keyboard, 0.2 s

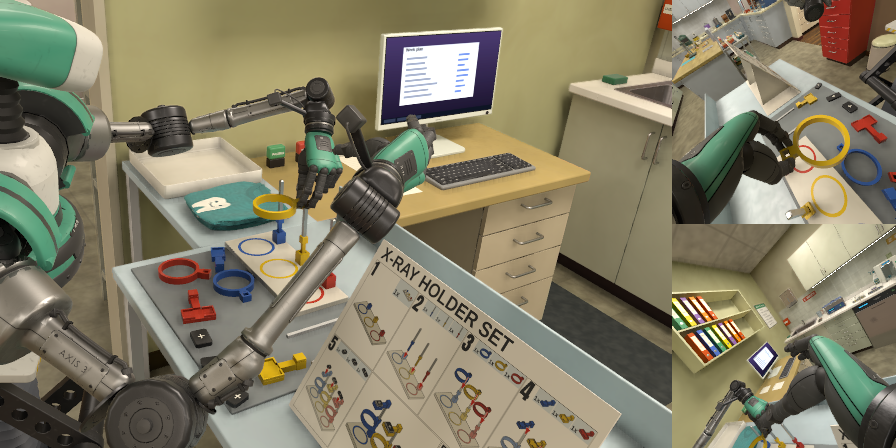R 84 323 924, -32 16 93, 89 -28 36, 96, tips 15 -12 123, 21 106 124, 4 106 125, -13 107 122, -28 104 102. L -23 581 1249, -23 97 -9, -35 1 94, 15, tips 15 -32 124, 23 -62 125, 6 -61 125, -10 -42 56, -22 -42 51. Base. Camera 1614, 3 45 89, 100 -8 0

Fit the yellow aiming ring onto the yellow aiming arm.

L> d4 r2 w38 q6 x14
